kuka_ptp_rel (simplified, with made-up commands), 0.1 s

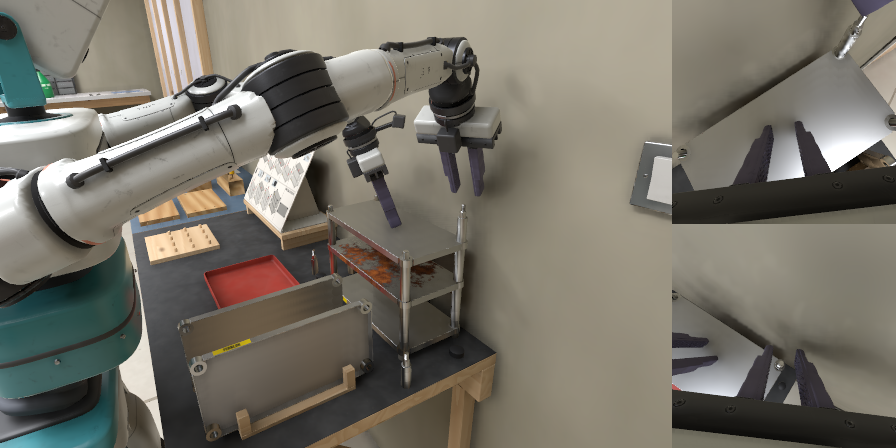R joints 111 14 -112 42 117 -64 -2, 729 -129 345, 45 22 -87, 45 -89 0, 34. L joints 104 5 -109 53 105 -66 24, 658 14 249, 32 -14 -94, -39 -92 0, 34. Torso joints 384. Base. Camera 192 -678 582, 39 84 -38, 89 -44 -5

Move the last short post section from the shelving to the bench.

; hold
